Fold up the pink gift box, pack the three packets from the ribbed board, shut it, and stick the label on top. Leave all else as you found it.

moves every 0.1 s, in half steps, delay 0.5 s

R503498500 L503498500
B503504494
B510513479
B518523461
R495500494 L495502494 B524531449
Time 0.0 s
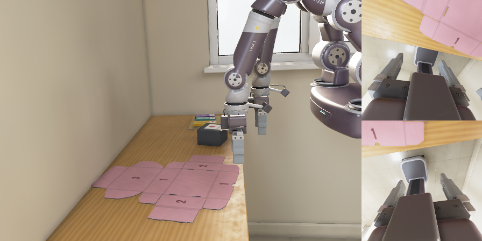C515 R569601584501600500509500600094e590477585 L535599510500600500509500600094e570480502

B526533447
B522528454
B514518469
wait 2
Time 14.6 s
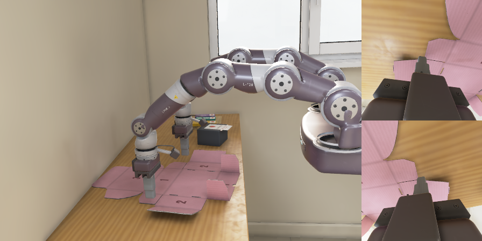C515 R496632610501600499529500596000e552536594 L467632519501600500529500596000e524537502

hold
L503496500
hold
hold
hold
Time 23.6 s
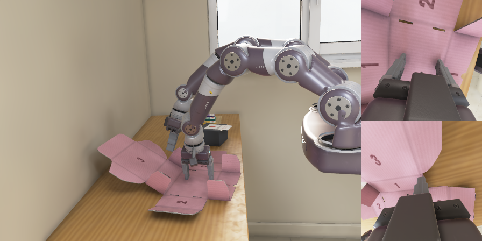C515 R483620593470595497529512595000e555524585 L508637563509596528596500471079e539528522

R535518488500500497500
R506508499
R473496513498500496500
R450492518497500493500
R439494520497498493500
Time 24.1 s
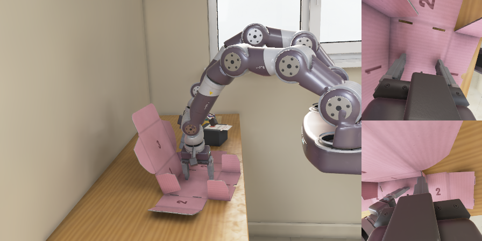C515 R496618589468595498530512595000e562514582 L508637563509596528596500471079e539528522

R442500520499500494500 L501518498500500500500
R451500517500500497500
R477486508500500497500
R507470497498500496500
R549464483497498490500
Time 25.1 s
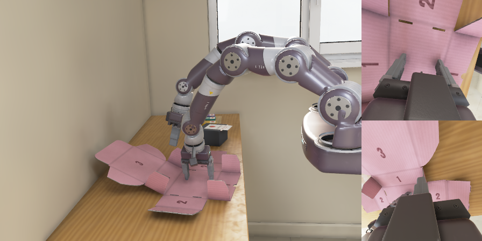C515 R485615592475597495530512595000e557520585 L508637563509596528596500471079e539528522

R628512459496498485500
R627512460494498484500
R625512459494498484500
R617518461495498487500
R591536469497498488500
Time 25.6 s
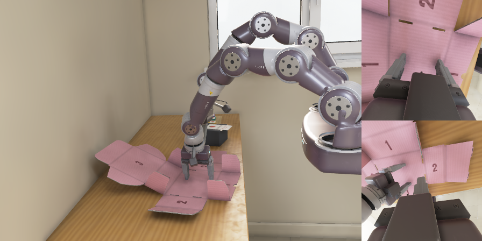C515 R516611583488599491530512595000e569505581 L508637563509596528596500471079e539528522

R561554480497498490500
R530556489
R508546496
R500526500
hold
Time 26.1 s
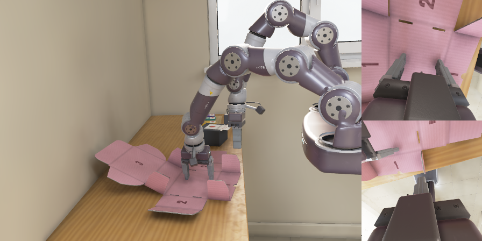C515 R545614573498599488530512595000e581497577 L508637563509596528596500471079e539528522

hold
R498500499
hold
hold
R497500500
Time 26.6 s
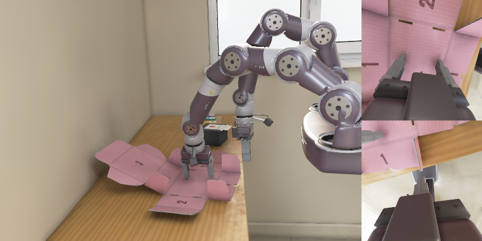C515 R553626571503599486529512595000e576504577 L508637563509596528596500471079e539528522

R494502501
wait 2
R497502500
R492514501
R487526505
R481518506
R475498507500500497500
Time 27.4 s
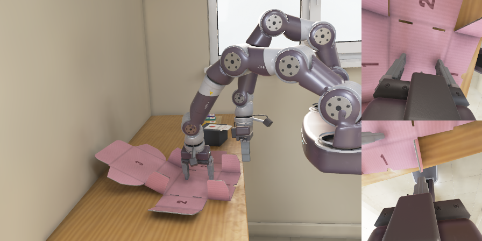C515 R553626571503599486529512595000e576504577 L508637563509596528596500471079e539528522

R471476506
R460464511500500497500
R453462513498500496500
R448466514500500497500
R442474515500500497500
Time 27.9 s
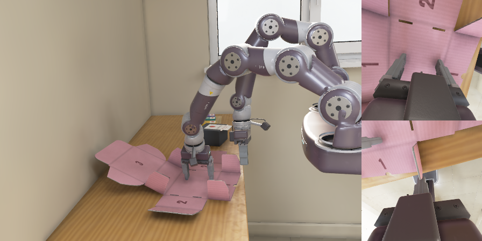C515 R550630572503599486530512595000e573507577 L508637563509596528596500471079e539528522

R440484516500500497500
R437494516498500499500
R440506516498500499500
R448516514498498496500
R457522511 L507514497
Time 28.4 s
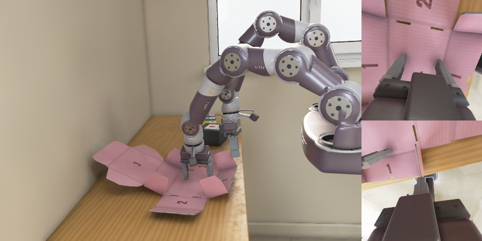C515 R543623574508598485530512595000e572505579 L508637563508596528596500471079e539528522

R475518507 L507498497
L503478495
L491446481495502504500
R511508498 L477418464487502508500
L464414447480500510500
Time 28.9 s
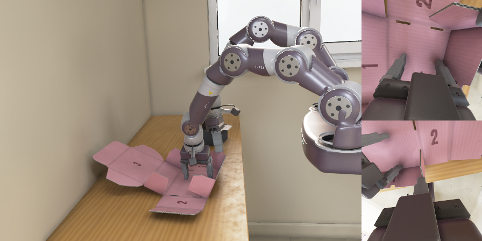C515 R529619578512598484530512595000e565510581 L508637563508596528596500471079e539528522

R508508499500500497500 L449422437477498511500
L433438432477498511500
R506510499 L421456436479500509500
L407478441483500510500
L402492447486500510500
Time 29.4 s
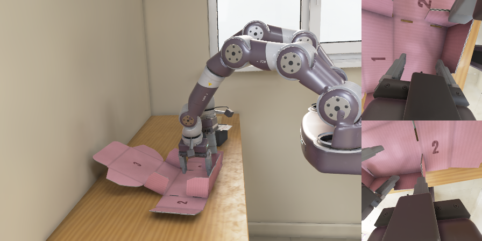C515 R523620579512598483530512595000e563512582 L506628559507597524595501470080e541520519

L417498458490498507500
L439500469494498505500
L467498481497500505500
L490498493498500503500
hold
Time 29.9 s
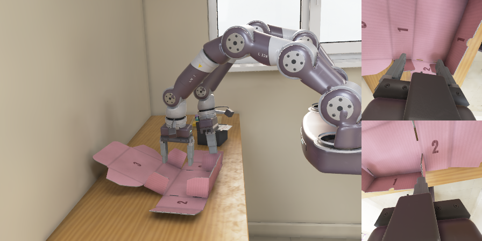C515 R524620579512598483530512595000e563512582 L487614544498600507595504470080e539515513

hold
L500498500
R506510499 L500500500
R500512503500496497500 L501508498
R494514505500492497500 L501518496500498500500
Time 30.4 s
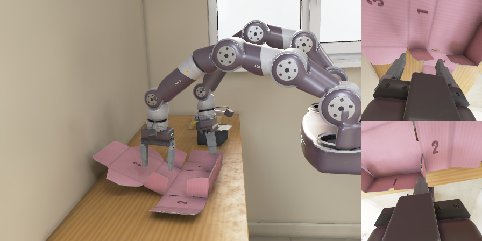C515 R523620579512598484530512595000e563512582 L474614537494600502595507470080e533522511

R494512505 L500532493500494497500
L501540491500494497500
R502508501 L506532492500496497500
L512518494
L523500495500500497500
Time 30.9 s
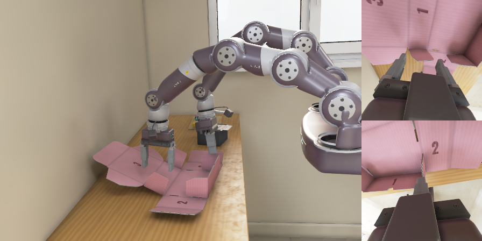C515 R523621580513598484528512595000e563512582 L474615537493600502595507470080e533523511

L536488494498500496497
L545484493497500493500
L549486491497500490497
L551492487497500490500
L551500487497500490497
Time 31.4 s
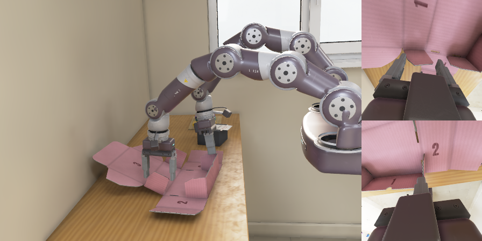C515 R522621580514598484526512596000e562514582 L475623535496600501596505474080e531527511

L550508489499500492500
L544516490
L533520494498500499500
L524522497500500503500
L513520502
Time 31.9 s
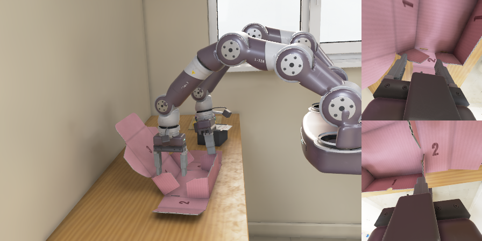C515 R522621580514598484526512596000e562514582 L486619533500600500596500474072e535519510

R503506500 L508518503500500497497
R503498500 L502518504
R503488500500500500510 L502520504
R501474508500500500506 L504524505
R498468520499500502510 L504528505
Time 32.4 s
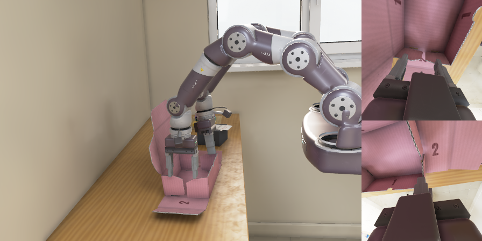C515 R522621580513598484526512596000e561514582 L494621531499600500597501474071e539514509

R494480550498502506500 L504528505
R491500577500502510517 L504530508
R490512596501502513500
R491516602501502513511 L505530506
R490516603501502513500 L504528505
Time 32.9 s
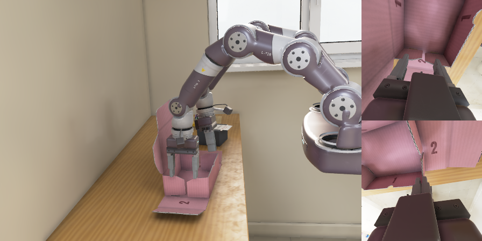C515 R523617581513598484526512596002e563512582 L495621532498600500597502474067e540514510

R489516601501502513505 L504528505
R491512582502500511500
R494510557501500508500 L503528502
R495506531
hold
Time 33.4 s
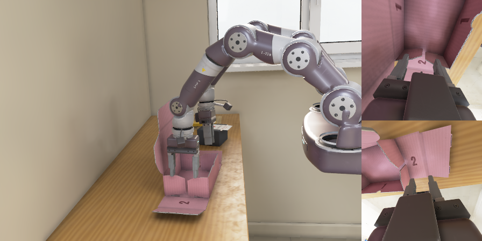C515 R521618603503598483527516595035e565512593 L495621533498600500597502474067e540514511

hold
L504528498501502496500
hold
hold
R491530499492498501500
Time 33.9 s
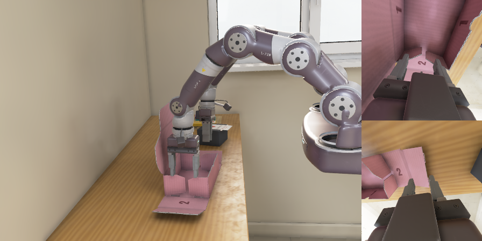C515 R520621619495598483526518595040e567517604 L495621534498600500597502474067e540515511

R485560497485496504500
R487570491486496502500
R490558486493498503500
R492528480496498502500
R494498478493500503492
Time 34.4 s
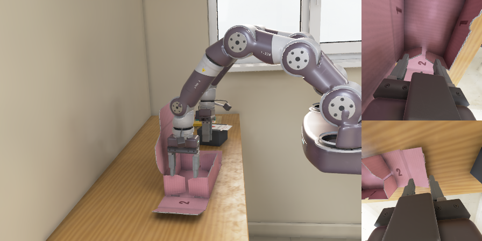C515 R520621618495598483526518595040e567517604 L495621534497600500596503474067e540514511

R494476478482500504500
R496470478471500506472
R495474477471500506500
R492478477479500505494
R494488484488500503487
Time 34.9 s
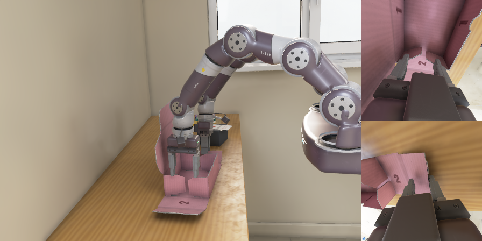C515 R517634615494596473523527593040e563528607 L495621534497600500596502474067e540514511

hold
hold
R499498502504500498500
R497486498512500497500
R495470489521500495500
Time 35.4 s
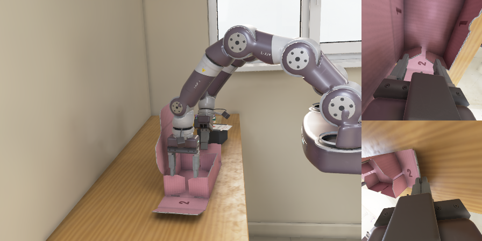C515 R516628611489589456521545587005e564528610 L495621534498600500596502474067e540514511

R492454480532500493500
R490444469537500492500
R487440456541500490500
R484442444541500490500 L501528498
R481450434541500490500
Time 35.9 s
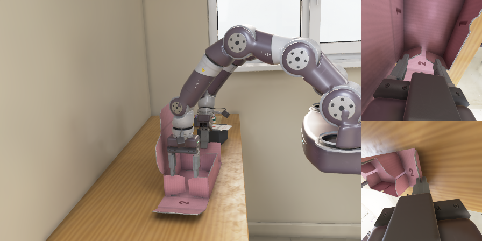C515 R516625609490590457522544587002e565526609 L495621534498600500596502474067e540514511

R480460429541500490500
R478472428539500491500
R479482433535500493512
R485490460522500496500
R492496484
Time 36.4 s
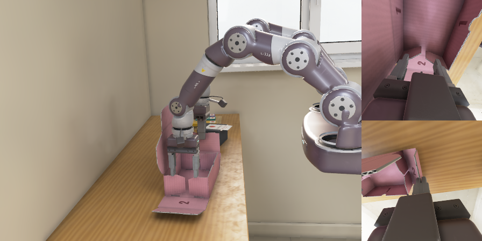C515 R514611599498600492524508597002e566511591 L495621534499600500596501474067e540515511

hold
R500500500496500499500
R501484506483500503500
R504470515471498506495
R509470536461500509500
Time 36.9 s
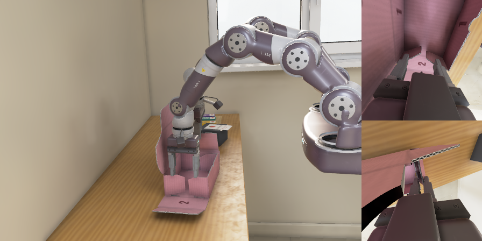C515 R510606585505598521524479595014e563509573 L495621535498600501596502473067e540515511

R512482555457500509500
R515498572456500510500
R516508578459500510492
R516512573467500508500
R513510558473498507500e501518564 Le490520503
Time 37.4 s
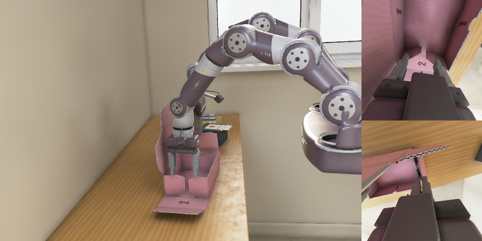C515 R511602587501600507524493597008e566506576 L495621535498600501596502473067e540515511

R507508532485498504500
R500504510494500501500
hold
hold
hold
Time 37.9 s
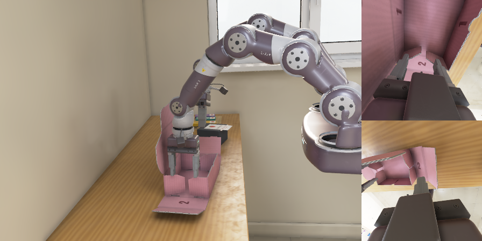C515 R515602606493596471523530593000e570506596 L495621535498600500596502473067e540514511

hold
hold
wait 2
R502526518496504509500
R506554536492506519500
R507574535487508525500
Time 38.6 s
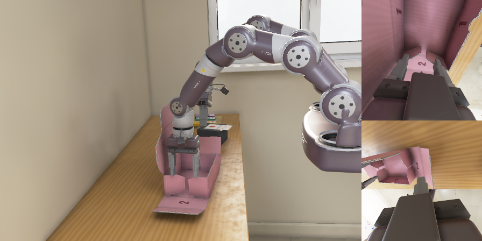C515 R516602609492594466523535591000e570508602 L495621535498600500596502473067e540515511

R503578520484510526500
R496572495482510522500
R493558473483508517510
R489522460486504512507
R489488457489504509517
R488478452487502508500
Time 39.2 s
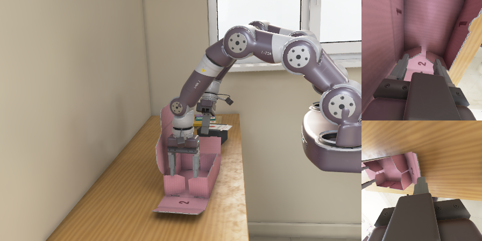C515 R517614614478589460521544587000e571513608 L495621535498600500596502473067e540515511

R487484449483502507540
R485498445482500504531
R485508442485500504508
R483508438494498501500
R482500436504498498497
